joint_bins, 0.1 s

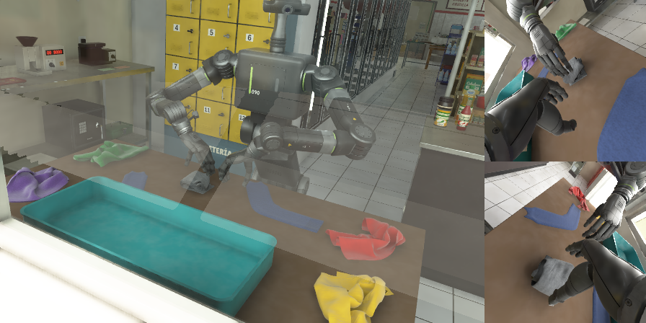R joints 44 43 -54 109 82 -68 -37, 383 -100 879, 0 3 -100, 6 100 3, 96, tips 15 -12 123, 21 106 124, 4 106 125, -13 107 121, -28 104 102. L joints 57 41 -66 100 90 -62 -40, 424 77 894, 0 -5 -100, -3 100 -5, 50, tips 15 -14 124, 21 -79 125, 4 -79 125, -13 -80 122, -28 -82 109. Torso joints 327. Base. Camera 1517 612 1463, -84 -40 -38, -46 88 9

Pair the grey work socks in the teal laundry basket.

127 127 127 126 127 129 125 255 128 128 128 128 128 128 128 128 128 128 128 128 128 128 128 128 128 128 128 128 128 128 133 128 128 128 128 128 128 128 128 128 128 128 128 128 128 128 128 128 128 128
